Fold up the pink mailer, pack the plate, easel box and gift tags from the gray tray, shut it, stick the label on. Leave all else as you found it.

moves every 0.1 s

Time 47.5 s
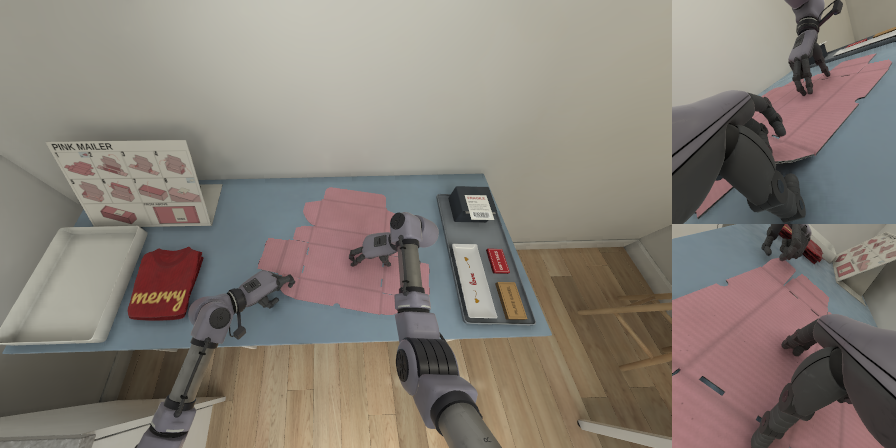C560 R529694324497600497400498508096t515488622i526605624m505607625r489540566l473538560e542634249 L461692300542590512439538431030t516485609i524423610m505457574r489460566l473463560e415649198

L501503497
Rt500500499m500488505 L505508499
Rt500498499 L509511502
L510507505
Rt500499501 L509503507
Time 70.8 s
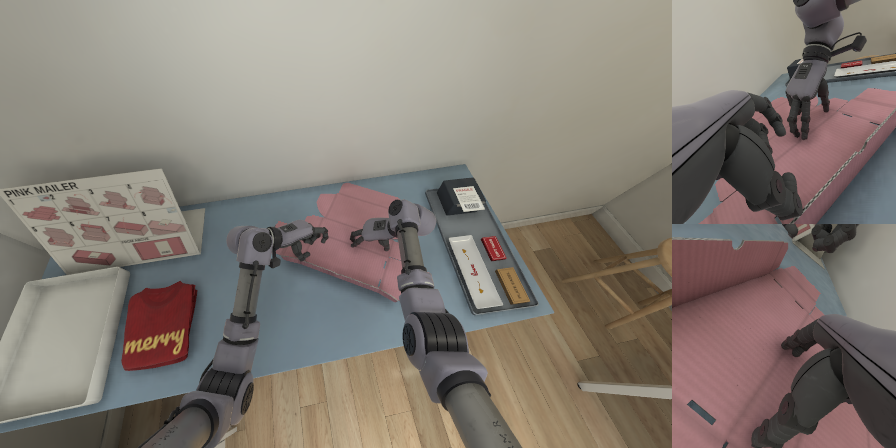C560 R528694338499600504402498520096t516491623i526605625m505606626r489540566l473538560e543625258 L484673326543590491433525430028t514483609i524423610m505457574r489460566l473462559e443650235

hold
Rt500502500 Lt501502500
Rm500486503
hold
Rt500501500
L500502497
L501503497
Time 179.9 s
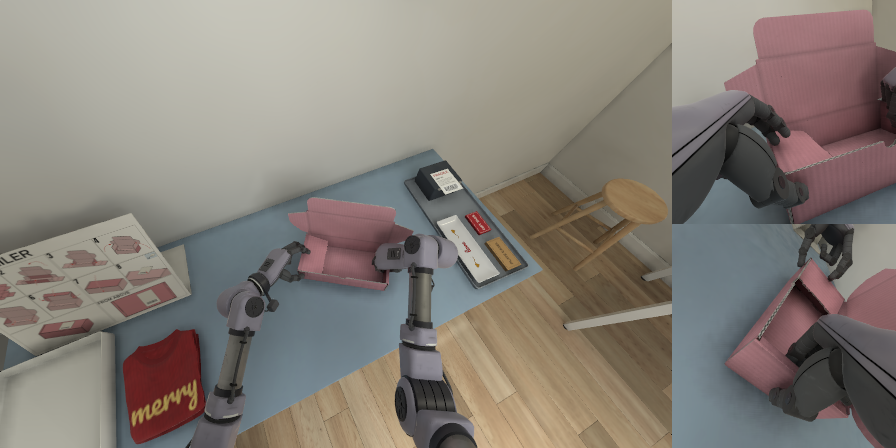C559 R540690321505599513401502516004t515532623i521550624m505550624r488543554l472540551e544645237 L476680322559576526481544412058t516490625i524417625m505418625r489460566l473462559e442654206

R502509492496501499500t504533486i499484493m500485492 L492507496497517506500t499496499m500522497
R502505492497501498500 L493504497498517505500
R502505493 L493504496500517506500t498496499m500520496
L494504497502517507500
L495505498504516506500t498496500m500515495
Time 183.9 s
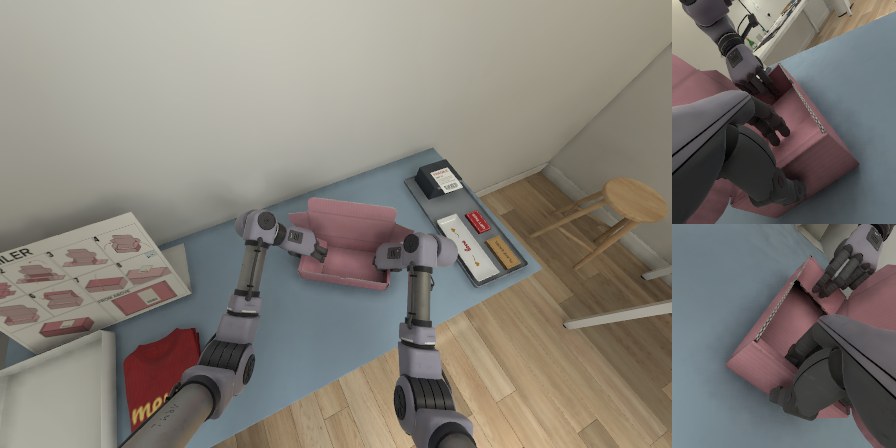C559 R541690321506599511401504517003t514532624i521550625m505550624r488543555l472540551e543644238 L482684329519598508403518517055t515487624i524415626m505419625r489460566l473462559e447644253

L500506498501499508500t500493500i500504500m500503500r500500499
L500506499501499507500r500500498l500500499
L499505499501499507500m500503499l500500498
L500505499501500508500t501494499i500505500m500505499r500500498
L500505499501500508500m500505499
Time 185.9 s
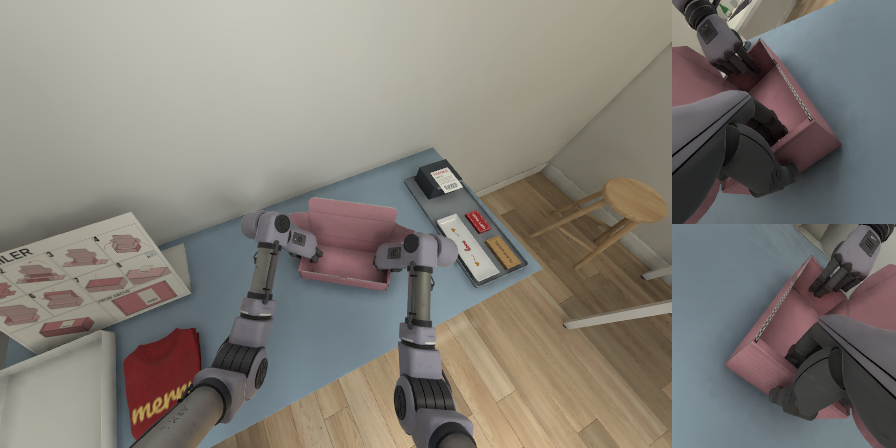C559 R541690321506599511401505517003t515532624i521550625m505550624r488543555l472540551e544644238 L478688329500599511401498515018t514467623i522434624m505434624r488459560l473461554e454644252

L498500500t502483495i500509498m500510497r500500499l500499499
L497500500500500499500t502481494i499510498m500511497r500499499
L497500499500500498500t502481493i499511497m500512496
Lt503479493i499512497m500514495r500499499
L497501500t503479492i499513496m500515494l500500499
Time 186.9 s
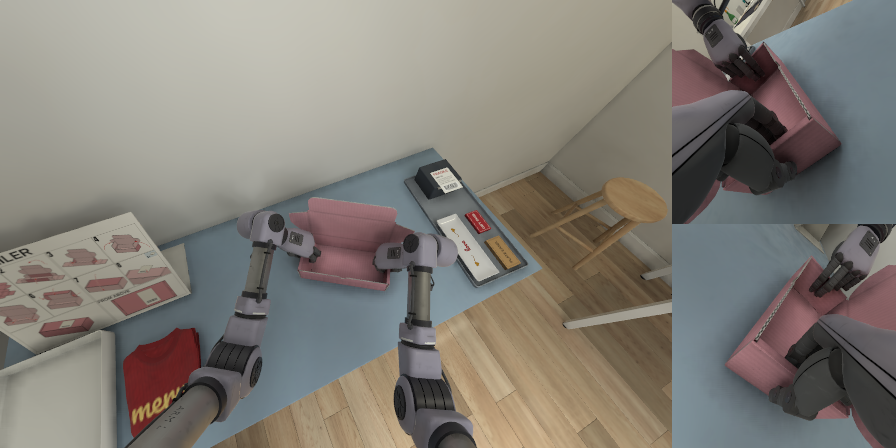C559 R541690321506599511401505517003t515532624i521550625m505550624r488543555l472540551e543644238 L477688330504599510401502515015t514465623i522434625m505434625r488458558l472460552e451644252

Lt504474488i499517494m500518492l500499499
hold
hold
hold
Lt504473488i499513496m500515494r500499499
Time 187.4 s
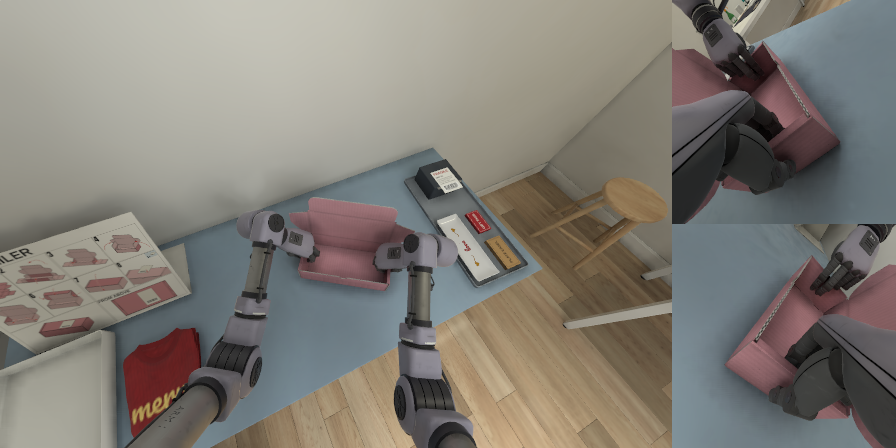C559 R541690321506599511401505517003t515532624i521550625m505550624r488543555l472540551e543644238 L477688330503599510401502515008t514463622i522439624m505439624r488457557l472460551e451645252

hold
hold
L506500499500500502500t502483494i500506498m500507497
L511499498500500505500t500498499i500499500m500499500r500501500
L511499498t500501499i500497500m500497500
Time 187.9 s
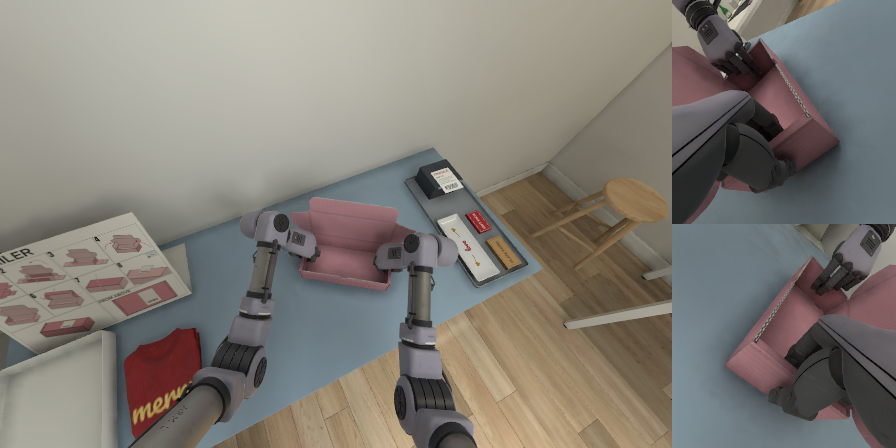C559 R541690320507599511402505517003t515531624i521549625m505549624r488543556l472540551e544644238 L478688330498599511401497515005t514464623i521443623m505443623r488457556l472460551e454644252

R499505498499500500500 Lt500500499i500496500
R498505498 Li500496501m500496501
Lt501496499
Lt502500501i500496502m500499502r500503510l501503508
L500500499t502500501i500500501m500503501
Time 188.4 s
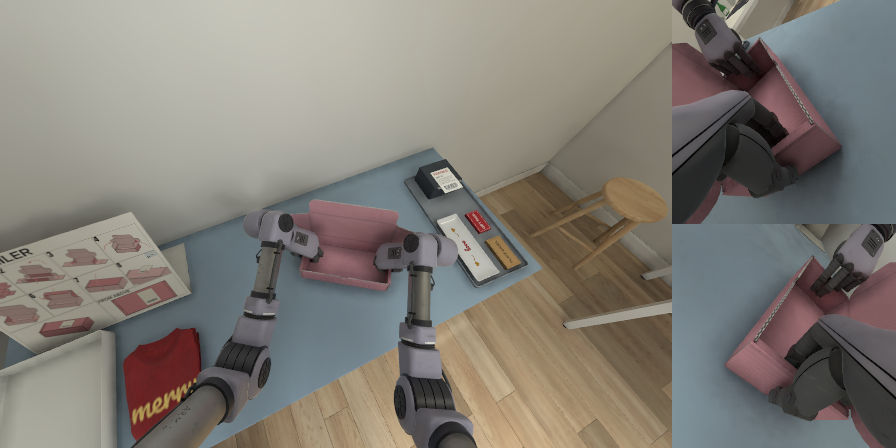C559 R541690320507599510402505517003t515531624i521549625m505549624r488543556l472540551e543644238 L479687329498599511401497515017t513471624i522438624m505439625r488458558l472461553e456644252

Rt504534485i499485492m500487492 L499500499500500499500t502500501i500502501
L498500500500500499500t501499500i500504500m500505500
L497500500500500499500i500504500m500505500
L496500500500500499500i500505500m500505500
L496501499500500499500i500504500m500505500
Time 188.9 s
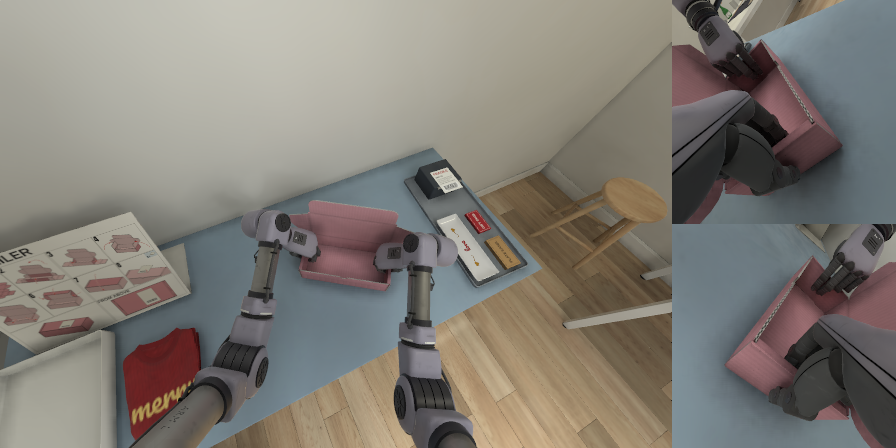C559 R541690320507599510402505517003t515531624i521549624m505549624r488543556l472540551e543644238 L478687330500599511401498515012t515471625i521442625m505445625r489460566l473463559e454644252

L497501499500500499500i500505500m500501500
L496501500499500499500i500505500m500500499
L496501500499500499500i500505500m500500499
L496501500500500499500t501490497i500504498m500507497r500500499
L496501499500500499500t502478493i499510495m500512495r500500497l500500498
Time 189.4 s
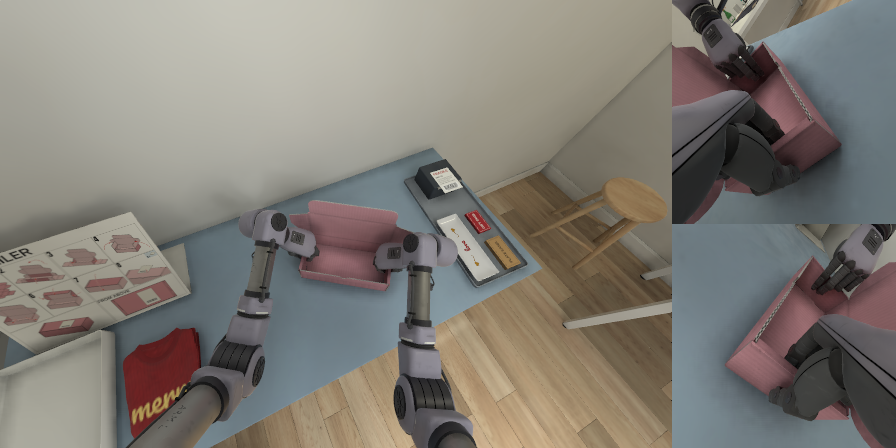C559 R541690320507599510402505517003t515531624i521549624m505549624r488543556l472540551e543644238 L478687330503599510401501515008t515469624i521445626m505445626r489460566l473463559e452644252

Lt504469487i499515492m500517491
Lt504470486i499517491m500519489r500500497l500500497
L497500500500500500500t504470486i499518492m500520489r500500497
Ll500500498
Lr500500497l500500498
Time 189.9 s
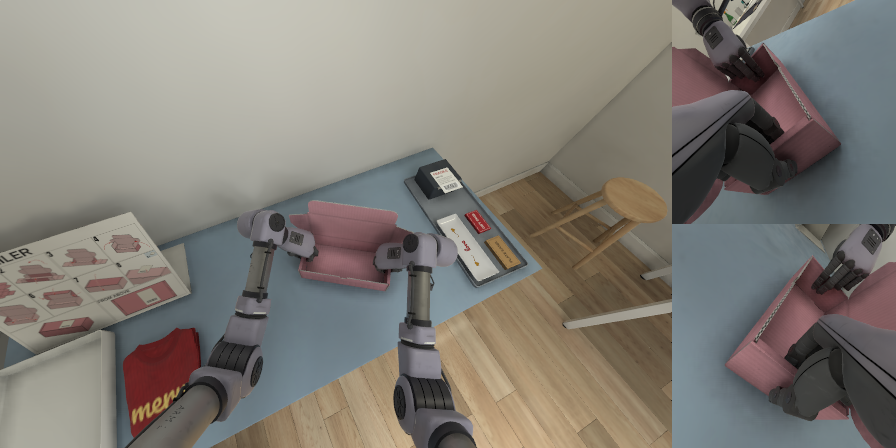C559 R541690320507599510402505517003t515531624i521549624m505549624r488543556l472540551e543644238 L477687330504599510401502516003t515464623i521446625m505446626r489460561l473463556e451644252

L498501500t504473488i499517492m500518490l500500498
L498506500500500502500t503477490i499514493m500516491r500499497l500499498
L498511499500500504500t503480492i499513494m500515492l500499498
L498515498t502482493i499511495m500513493r500499498l500499498
L497518498500499502500t502482494i499510497m500512495r500499499l500499498
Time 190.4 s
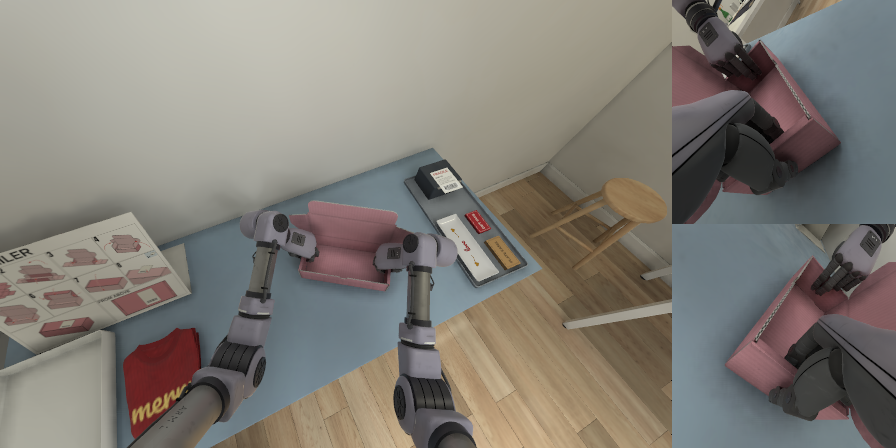C559 R541690320507599510402505517003t515531624i521549624m505549624r488543556l472540551e543644238 L478689330501599511401499516003t515465623i521447624m505447624r488459557l473461552e453644252

L496521497t502483494i499509497m500511496r500499499
L496521496i499508497m500510496r500499500l500499499
L495522496t502483495l500499499
L495523495t502483495m500509496
Lt502483495
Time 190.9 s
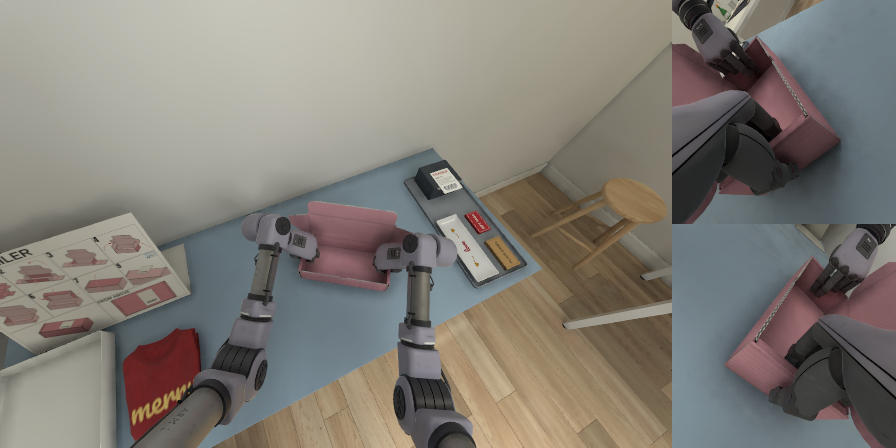C559 R541690320507599510402505517003t515531624i521549624m505549624r488543556l472540551e543644237 L478690330500599514401498516004t515468624i521448624m505449624r488457553l472460551e453645251

Li500506498
L494522494
hold
L494521495
L494517496
L494513497
L494508498
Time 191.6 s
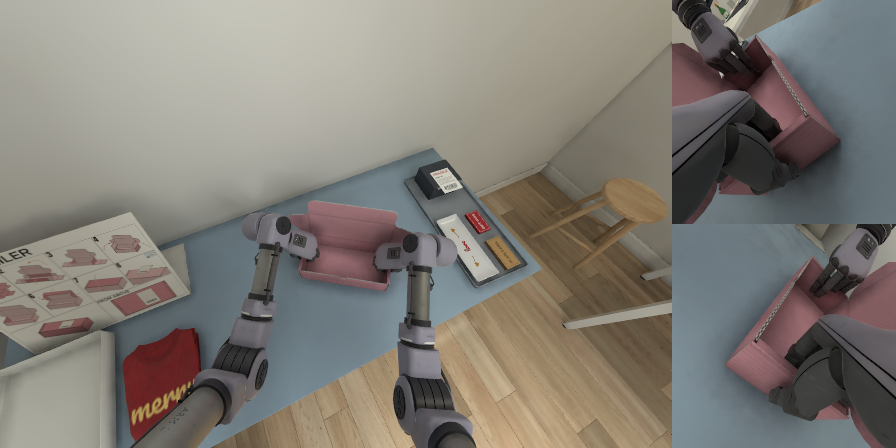C559 R541690320507599510402505517003t515531624i521549624m505549624r488543556l472540551e543644238 L478690330500599514401498516004t515467624i521448625m505448624r488457554l472460551e454645251

L494504498
L495504498
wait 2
Rt502518494i499492496m500493496 Lt501492498i500504499m500505498r500500501
Rt501500500i500499500m500499500 Lt501500500i500500501m500501500r500500501
Rt500499500i500501500m500501500 Lt500501500i500499500m500499500r500500501
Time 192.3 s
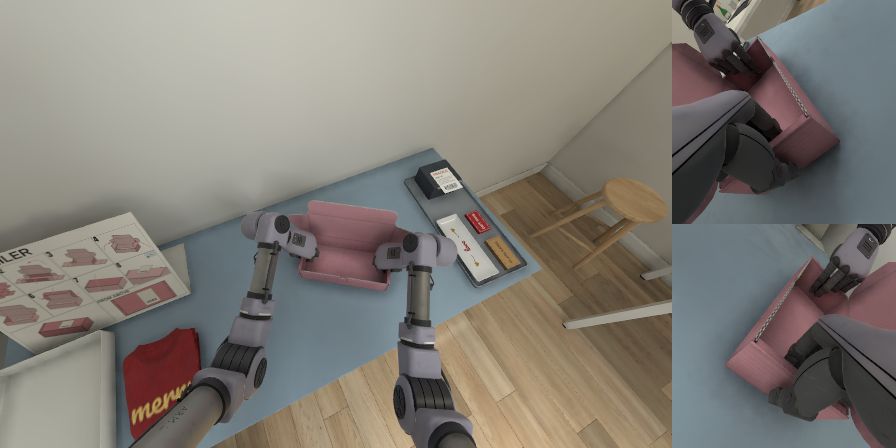C559 R541690320507599510402505516006t515529624i521550625m505550624r488543556l472540551e543644238 L478689330500599512401498516006t515468624i521446626m505446626r488456555l472460551e453644252

Lr500501500
Rt500500499i500501500m500501500 Lt500501500i500499499m500499500r500501500
Ri500501500m500501500 Lr500501500
Rt500496500i501505500m500505500 Lt500505500i500495500m500495500
Rt500493500i501514499m500515500r500498504l500499504 Lt500507500i501489500m500487499r500502505l500501504
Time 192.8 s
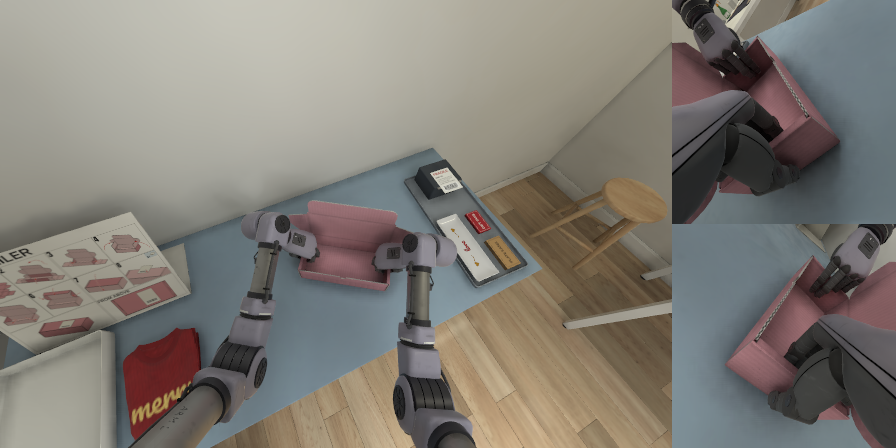C559 R541690320507599510402505516013t515527624i521554625m505554624r488544555l472540551e543644238 L478689330500599512401498516013t515471624i521443625m505443626r488457555l472460551e453644252

Rt500492500i501515500m500516500r500497509 Lt500508500i501488500m500487499r500503509l500501505
Rt500496501i501512501m500511501r501495510l500499504 Lt500504500m500491500l500501505
Rt500500501r500498512l500499504 Lt500501500r500502512l500501504
Rt500503501r500500512l500499504 Lt500498500r500501512l500501504
R500501496498500501500t500504500r500501512l500499503 L499501498i500499500r500500512
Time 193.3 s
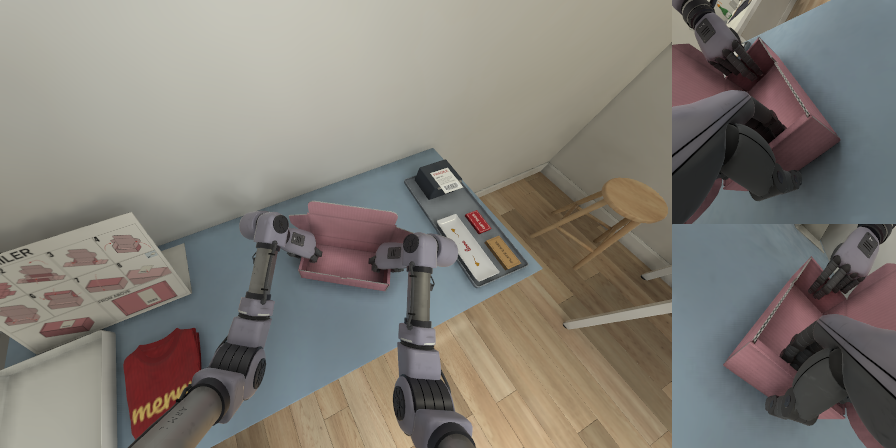C559 R541689321507599512402505517031t515523625i522568625m505568625r489539562l473538558e543644237 L477688330500599513401498515029t515476624i522432625m505431625r489461563l473462558e453645252

R501492495498500502500r500501512 L499488497r500499512
R502483494499499504500r500502510 L498474496499499497500r500498509
R503475495502500505500r500501504 L494462496503497491500r500499500
R504471495504502506500r500500496 L489460495505496487500r500500495
R505470492507503508500r500499494 L487459492507496485500r500501494
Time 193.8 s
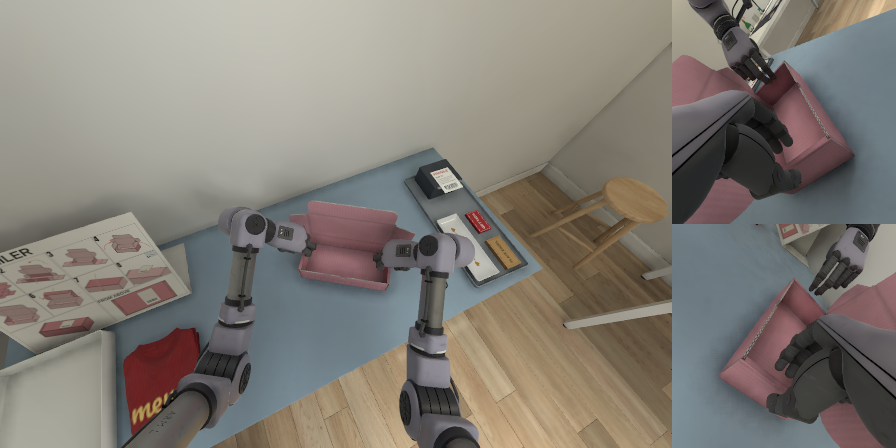C559 R542676318499599516402496518028t515525624i522568625m505568625r489540570l473538559e546646235 L474671328513597518401511511028t515475624i522431625m505431625r489460569l473462559e445646249

R507469491509503510500r500500494 L491468493506497488500
R508468490510503511500r500500497 L496485496503498493500r500500498
R507475493508503508500
R503489497 L501500500
hold
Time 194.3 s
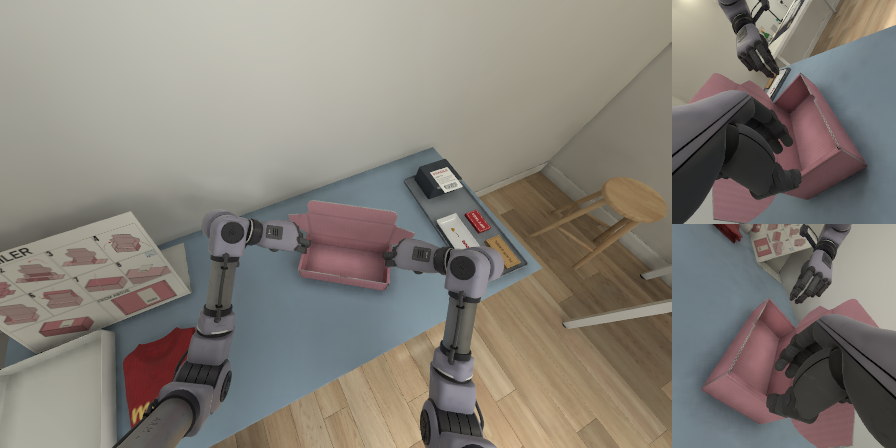C559 R545664315488595528404481521028t515525624i522568625m505568625r489540566l473538559e556649227 L473665327521595523402520509028t515475624i522431625m505431625r489460566l473462559e435648245

R500500501500500501500
R501500500
hold
hold
hold
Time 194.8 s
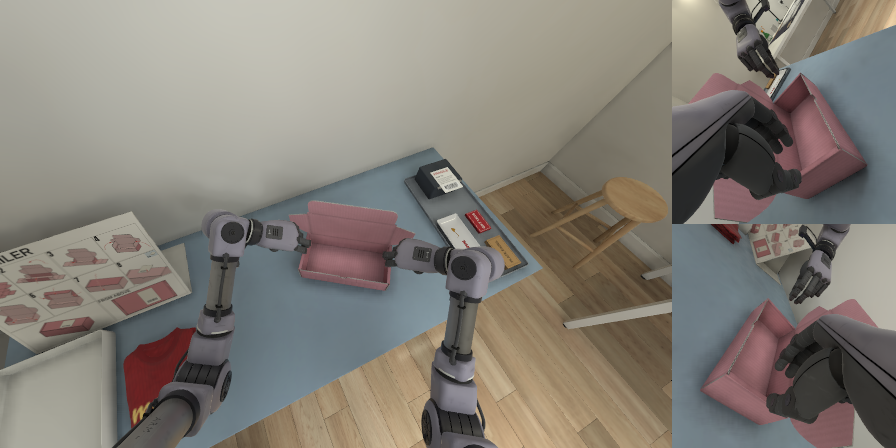C559 R545664315487595528404480521028t515525624i522568625m505568625r489540566l473538559e557649227 L473664327521595523402520509028t515475624i522431625m505431625r489460566l473462559e435648245

R499500502 L500500501
R499500503
L499500501
hold
L500500500
hold
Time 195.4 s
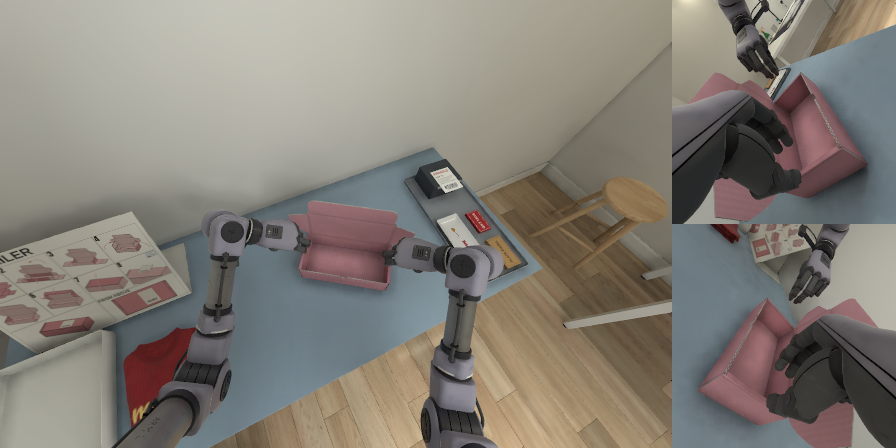C559 R545664316487595528404480521028t515525624i522568625m505568625r489540566l473538559e556649227 L473664327521595523402520509028t515475624i522431625m505431625r489460566l473462559e435647246

R501499498497502502500 L499499498
R504498494493506507500 L497498493499499500500
R507497490490509510500 L496497490
R508496489489511511500 L496496489499499499500
R507496490490510511500 L496496489499499499500
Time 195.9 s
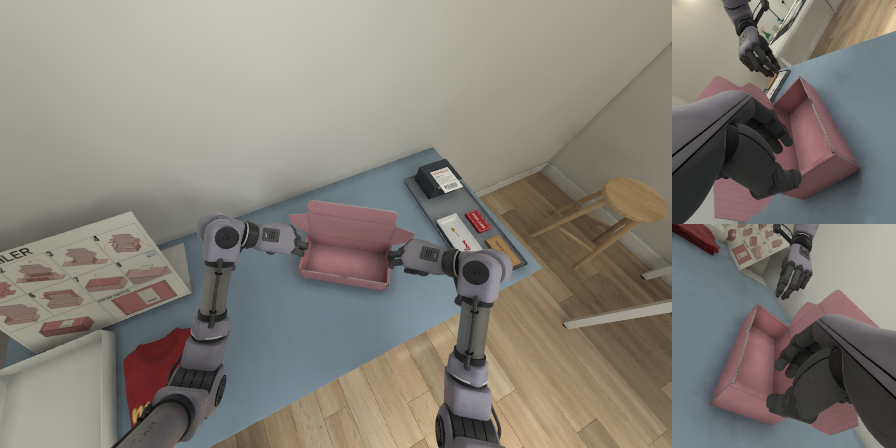C559 R547663312477596517411473536028t515525624i522568625m505568625r489540566l473538559e564650224 L471663323522595522402520508028t515475624i522431625m505431625r489460566l473462559e432648243

R507497490490510511500 L495496490499499500500
R508497490489510511500 L495497489499498500500
R507497490489510511500 L496497489499498499500
R507497490490510511500 L496497490499499499500
R508497490489511511500 L495496490499499499500
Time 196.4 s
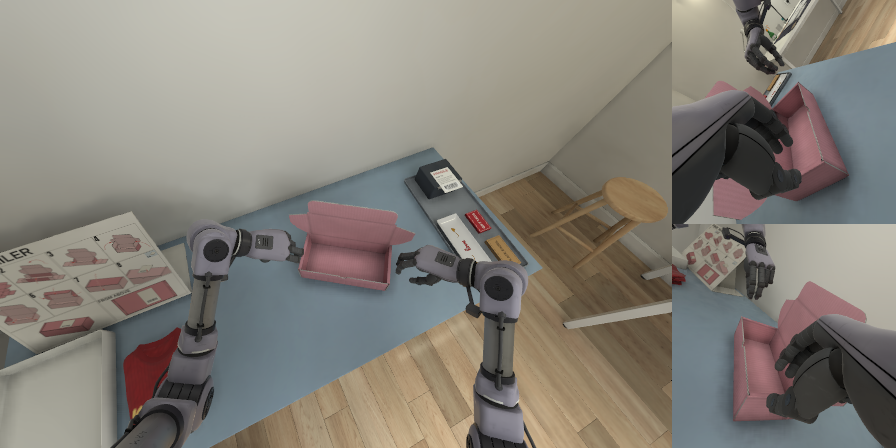C559 R550661306460592505426465558028t515525624i522568625m505568625r489540566l473538559e577649216 L469661318522595521402521505028t515475624i522431625m505431625r489460566l473462559e427649238

R508497490489510511500 L495496490499499499500
R507497489490510511500 L495496490499499500500
R507497489490510511500 L496496490499498500500
R507498489489510511500 L496497490
R507498490489510511500 L495497490499499499500
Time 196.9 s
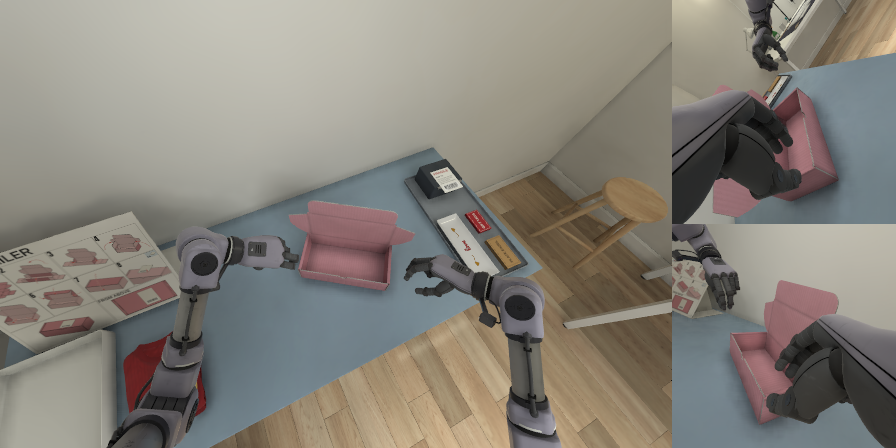C559 R553658299442581496447466578028t515525624i522568625m505568625r489540566l473538559e589646205 L466659312522595520402522502028t515475624i522431625m505431625r489460566l473462559e420649233

R507497490490510511500 L495496490499499499500
R507497489490510511500 L495496490499499499500
R507498488489510511500 L496497490499498499500
R507498489489510511500 L496496490
R507498489490510511500 L496496489499499500500
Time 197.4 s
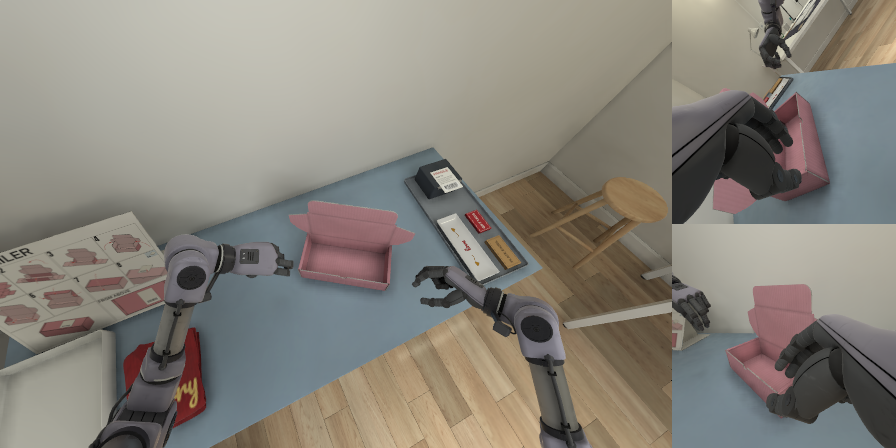C559 R557656293426566494470475592028t515525624i522568625m505568625r489540566l473538559e600640194 L464656306523595520403523499028t515475624i522431625m505431625r489460566l473462559e412647228

R507497488489510511500 L495496489498499500500
R506498488489510511500 L495496490499499499500
R505498492492508508500 L497497493499499499500
R502499496496504504500 L498499497
hold
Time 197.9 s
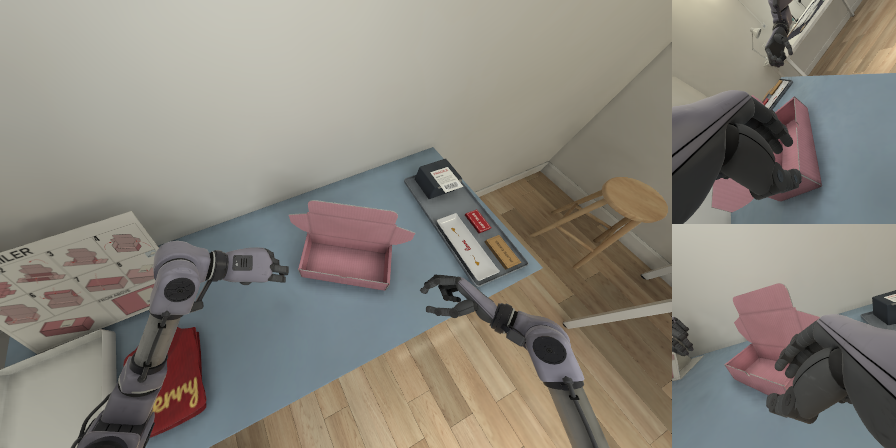C559 R559655289415553496488487598028t515525624i522568625m505568625r489540566l473538559e608633185 L462655302523596518403524497028t515475624i522431625m505431625r489460566l473462559e404644224

L500500500
hold
B500498500
B501493500
B501486500
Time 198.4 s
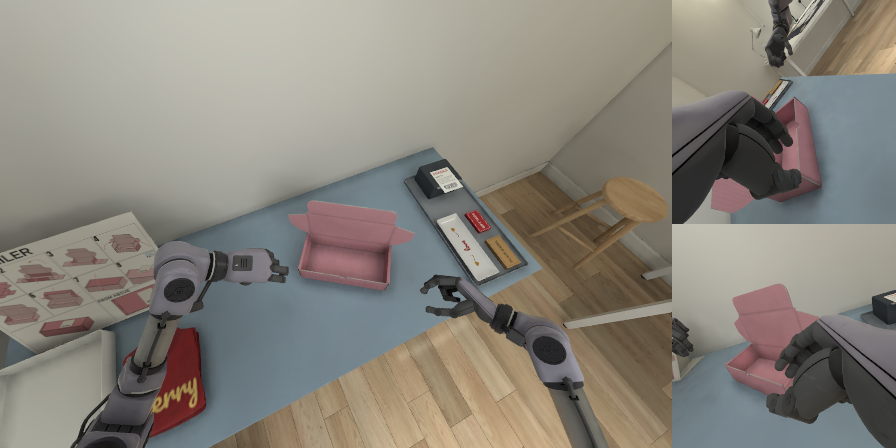C560 R555660287415552496487487598028t515525624i522568625m505568625r489540566l473538559e604639183 L458660300523596518403524496028t515475624i522431625m505431625r489460566l473462559e401650222

R502500500 B502479500
B502472500
B503465500
B504458500
B504454500
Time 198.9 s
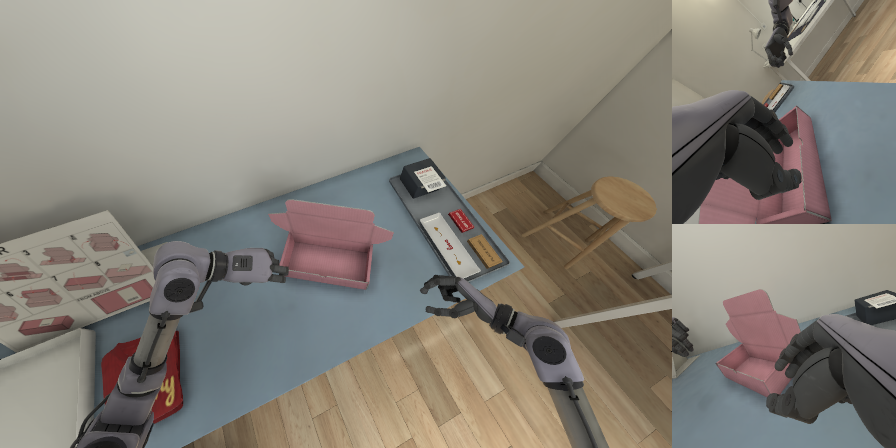C560 R557653288415553496487487598028t515525624i522568625m505568625r489540566l473538559e607632184 L460653301523596518403524497028t515475624i522431625m505431625r489460566l473462559e403643223

B504449500
B504444500
B505440500
B505437500
B506434499
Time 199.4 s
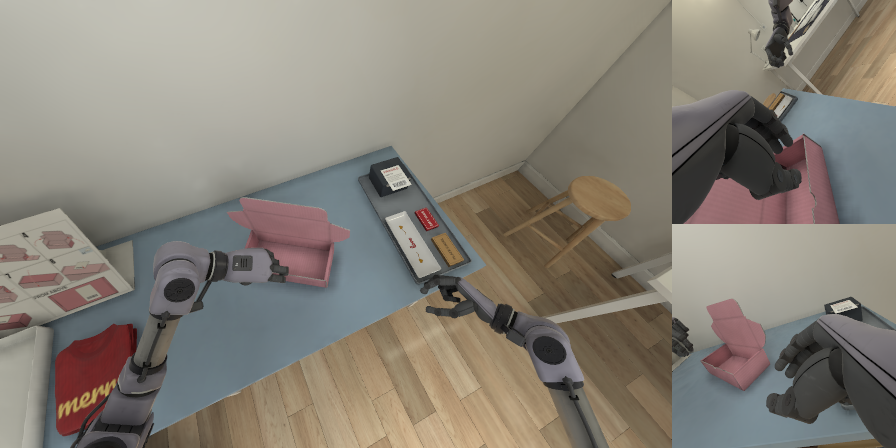C561 R555657283415553497488487598028t515525624i522568625m505568625r489540566l473538559e607635178 L458657297523596518403524498028t515475624i522431625m505431625r489460566l473462559e403646220

B506431499
B506429500
B506430500
B506430500
B506429500
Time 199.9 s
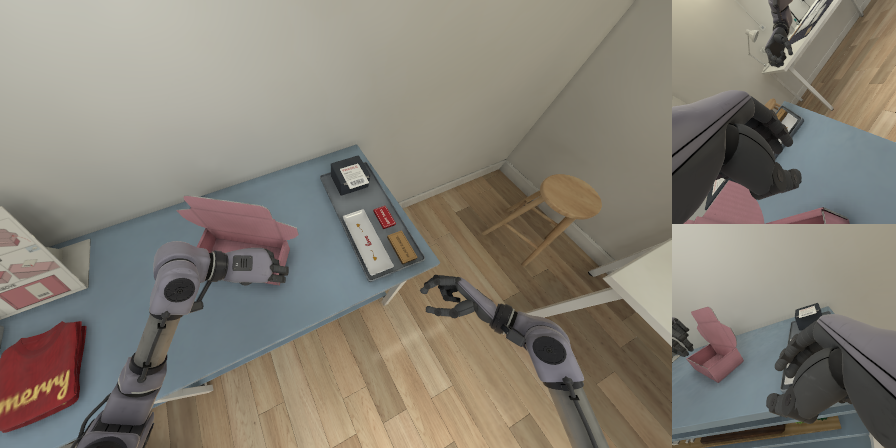C560 R558655284415552496487487598028t515525624i522568625m505568625r489540566l473538559e607633181 L461655298523596518403524497028t515475624i522431625m505431625r489460566l473462559e403644220

B505432500
B505433500
B505438500
B505442499
B505446499
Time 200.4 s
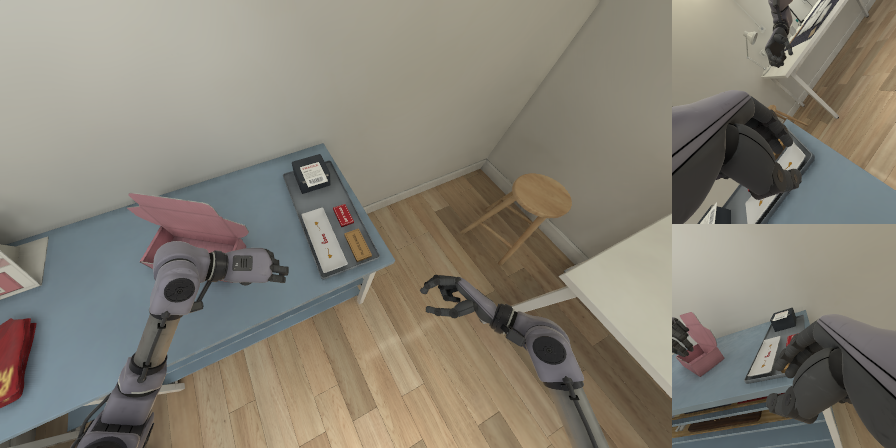C560 R562659283415553496487487598028t515525624i522568625m505568625r489540566l473538559e611637179 L464659296523596518403524496028t515475624i522431625m505431625r489460566l473462559e407648218

B504451500
B504455500
B503461500
B503468500
B502475500
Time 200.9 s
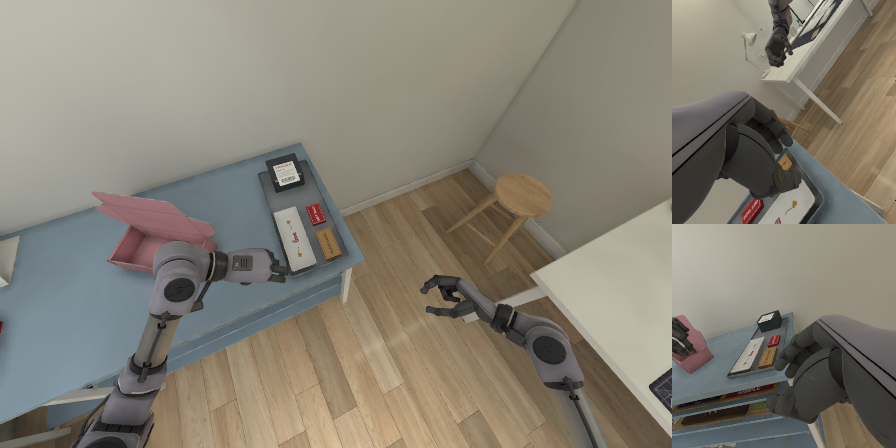C560 R557657285415553497488487598028t515525624i522568625m505568625r489540566l473538559e605635181 L460657299523596518403524498028t515475624i522431625m505431625r489460566l473462559e401646222

B502481500
B501489500
hold
hold
hold
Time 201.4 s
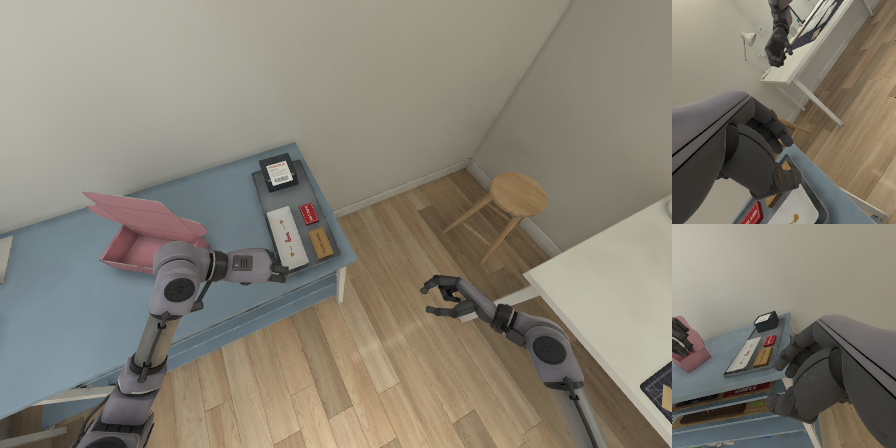C560 R552655287415553498490487599028t515525624i522568625m505568625r489540566l473538559e599633182 L456654302523596517403524499028t515475624i522431625m505431625r489460566l473462559e396644226

hold
hold
hold
hold
Lt500504501i500495502m500504498
Lt500515502i502483503m500517486
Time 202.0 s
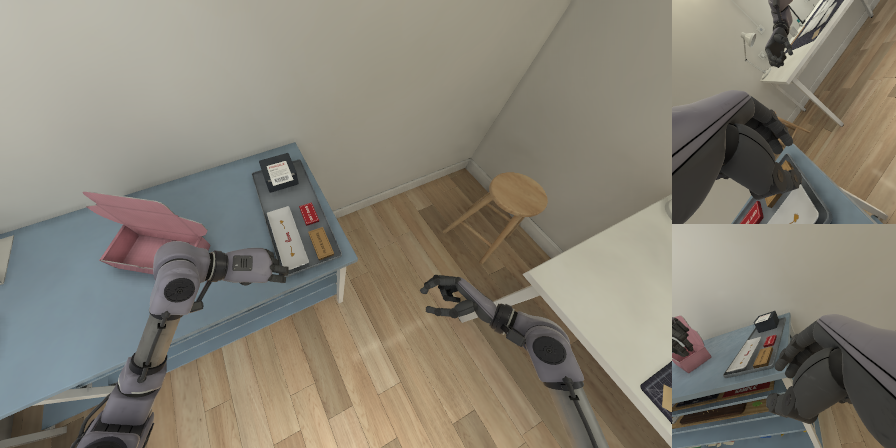C560 R553654287415553498490487599028t515525624i522568625m505568625r489540566l473538559e599633182 L456654302524596517403524499029t515475625i523430626m505432625r489460566l473462559e396644226

Lt500528501i502473501m500524469
Lt500532498i502473498m500519458
Lt501523496i502480496m500508466
Li501490498m500502483
Lm500501494
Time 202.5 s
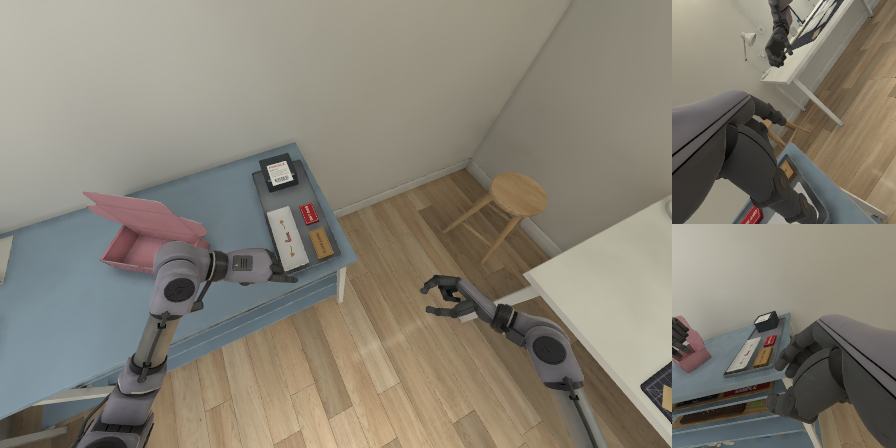C560 R553654287415553498490487599028t515525624i522568625m505568625r489540566l473538559e599633182 L456654302524596517403524499070t515511623i526395625m505457577r489460566l473462559e396644226

Lt500502500m500500497
L500501502t500495501i500505501
L499506517500495502500
L498512536500491505500i500504501
L499514545500489506500
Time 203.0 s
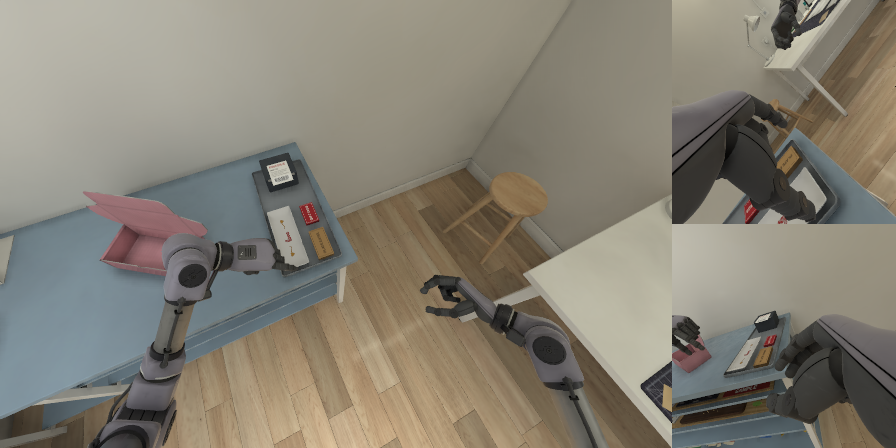C560 R553654287415553498490487599028t515525624i522568625m505568625r489540566l473538559e599633182 L455658313518597519403520490063t516507624i525400626m505457575r489460566l473462559e404646230

L499515546500488506500
L497516544500488507500
L497515545501488507500
L498515546501488507500
L498515546500488507500
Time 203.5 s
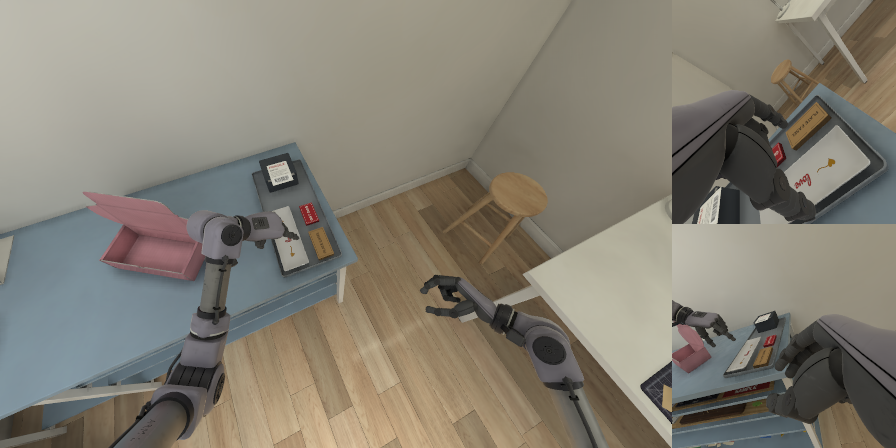C560 R553655287415553498490487599028t515525624i522568625m505568625r489540566l473538559e599633182 L454667338502598520406509468063t516507624i525400626m505457575r489460566l473462559e425647245

L498515546501488507500
L498514544501488507500
L499509528501492505500
L500503511
hold
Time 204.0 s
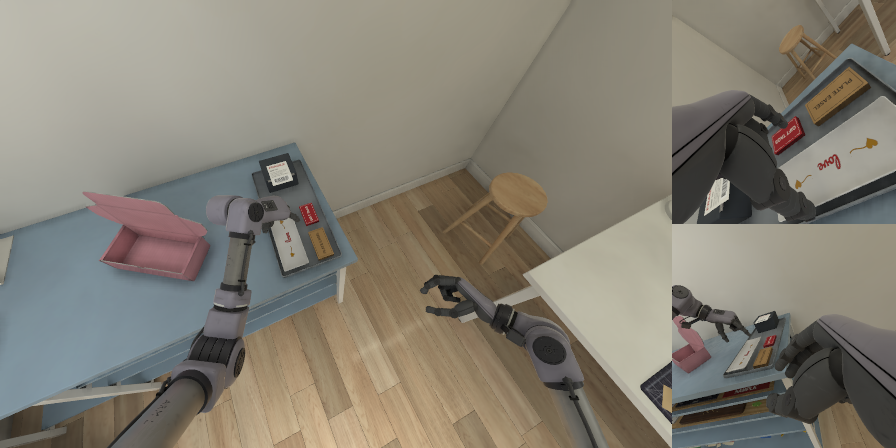C560 R553654287415553498490487599028t515525624i522568625m505568625r489540566l473538559e599633182 L453672352492598521410502456063t516507624i525400626m505457575r489460566l473462559e435643257

hold
L500510500t500498501
L500521500t500496501i500501500
L501525499t500492501i500506501m500500498r500500499l500500499
L501524499500499500500t499500500i500502500m500499500r500501500l500500501
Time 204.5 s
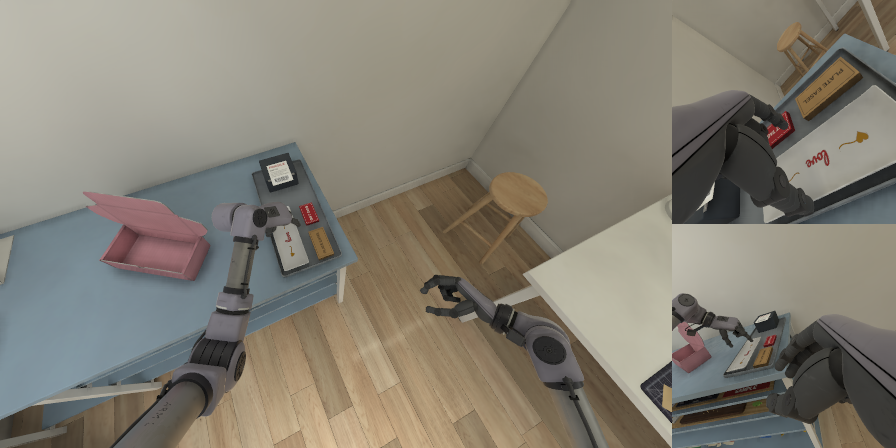C560 R553654287415553498490487599028t515525624i522568625m505568625r489540566l473538559e599633182 L453680352492597521410502456055t516501625i525404626m505457574r489460566l473462559e435644255

L501524500t500496501i500504501m500500499r500500499l500501500
L502524500t499504499i500498499m500500501r500500501l500500501
L502517500
L502511500t500503499
L502506501
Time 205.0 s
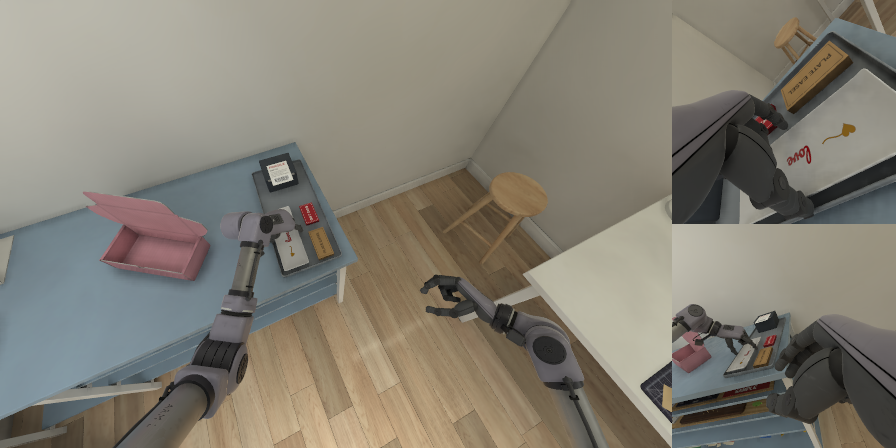C560 R553654287415553498490487599028t515525624i522568625m505568625r489540566l473538559e599633182 L454690352492597521411502455060t515504624i525403626m505457574r489460567l473462560e436644254

L502504501
L502503501
L502504501
L503505501
L504505501
